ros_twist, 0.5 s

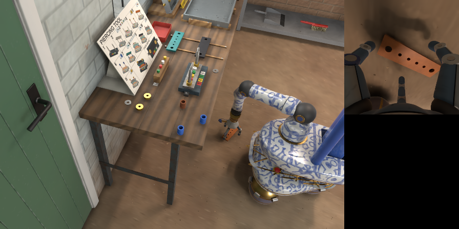R 373 -255 32, 0 0 -100, -39 -92 0, 124, tips 0 -70 147, 61 35 147, -60 35 146. Base. Camera 474 1167 1745, 16 -64 -75, -96 -29 5

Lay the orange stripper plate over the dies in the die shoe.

twist: {linear: {x: -0.001, y: -0.001, z: -0.025}, angular: {x: 0.00, y: 0.00, z: 0.00}}
gripper: {position: 0.124}
thumb: {thumb_x: 0.000, thumb_y: 0.000, thumb_z: 0.000}
index: {index_x: 0.000, index_y: 0.000, index_z: 0.000}
middle: {middle_x: 0.000, middle_y: 0.000, middle_z: 0.000}
cmd_vel: {linear: {x: 0.000, y: 0.000}, angular: {z: 0.000}}
